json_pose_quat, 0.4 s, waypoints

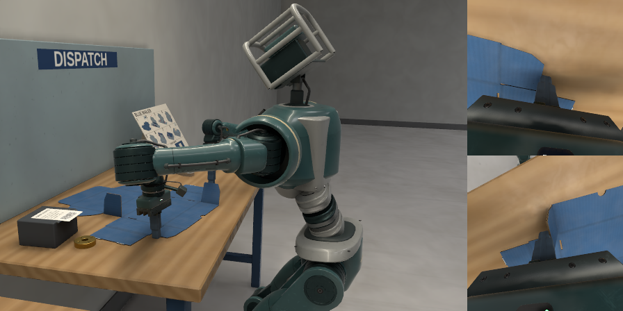R 370 -149 64, -6 15 -99, 1 99 15, 0. L 368 217 13, -6 1 -100, -2 100 1, 0. Base. Camera -275 1167 515, 38 -90 -23, -92 -40 2
{"right": {"position": [0.370, -0.149, 0.064], "rotation": [0.031, -0.002, -0.997, -0.076], "gripper": 0.000}, "left": {"position": [0.368, 0.217, 0.013], "rotation": [0.028, 0.009, -1.000, -0.006], "gripper": 0.000}, "base": [0.000, 0.000, 0.000]}

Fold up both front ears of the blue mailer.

{"right": {"position": [0.370, -0.096, 0.035], "rotation": [0.031, 0.003, -0.999, -0.036]}, "left": {"position": [0.367, 0.215, 0.011], "rotation": [0.032, 0.008, -0.999, -0.002]}}
